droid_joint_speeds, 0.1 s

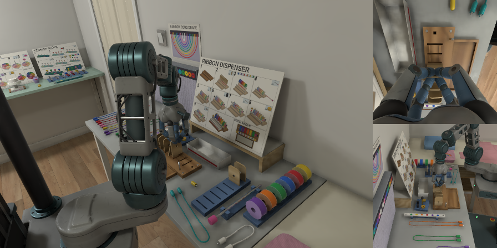R joints 12 -68 12 108 0 59 -91, 422 258 103, 0 1 -100, -84 54 0, 6, tips 0 -12 157, 12 0 157, 0 13 156, -14 0 157. Torso joints 496. Base. Camera 157 -544 605, 33 82 -46, 91 -41 -9

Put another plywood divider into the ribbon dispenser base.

[0.01, -0.04, -0.01, 0.07, 0.07, -0.08, 0.01, 1.00, 0.000, 0.000, 0.000, 0.000, 0.000, 0.000, 0.000, 0.000, 0.000, 0.000, 0.000, 0.000, 0.000, 0.000, 0.000, 0.00]
